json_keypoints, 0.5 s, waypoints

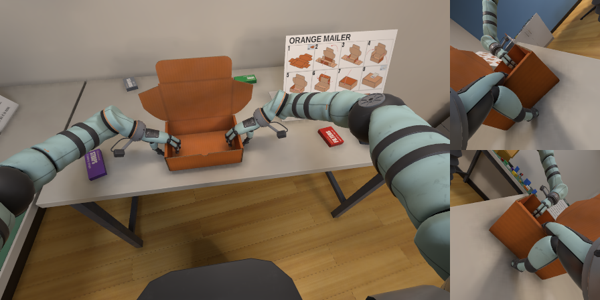R 556 -129 18, 0 21 -98, 0 98 21, 36, tips 12 15 104, 18 64 106, 3 63 105. L 552 109 17, 0 -21 -98, 0 98 -21, 35, tips 12 -16 104, 18 -64 106, 3 -64 105. Base. Head -8 49. Camera 113 -12 588, 59 -10 -80, -15 -99 1
{"right": {"points": [555.9, -154.3, 135.0, 555.9, -156.0, 11.8, 555.8, -101.7, 23.6], "thumb": [12.4, 15.5, 104.2], "index": [17.9, 64.1, 105.7], "middle": [3.3, 63.2, 105.3]}, "left": {"points": [551.5, 133.3, 134.5, 551.7, 135.5, 11.4, 551.9, 81.8, 22.7], "thumb": [12.5, -16.3, 104.2], "index": [18.1, -64.0, 105.6], "middle": [3.0, -63.8, 105.3]}, "base": [0.0, 0.0, 0.000], "head": [-0.148, 0.847]}

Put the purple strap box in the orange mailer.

{"right": {"points": [555.3, -154.8, 189.2, 555.3, -156.5, 66.0, 555.3, -102.0, 77.9], "thumb": [12.6, 15.2, 104.1], "index": [18.0, 64.1, 105.8], "middle": [3.3, 63.4, 105.4]}, "left": {"points": [551.4, 134.1, 187.7, 551.5, 137.4, 64.4, 551.3, 81.8, 76.1], "thumb": [13.0, -14.0, 104.3], "index": [18.1, -63.8, 105.7], "middle": [3.0, -63.9, 105.3]}, "base": [0.0, 0.1, 0.000]}
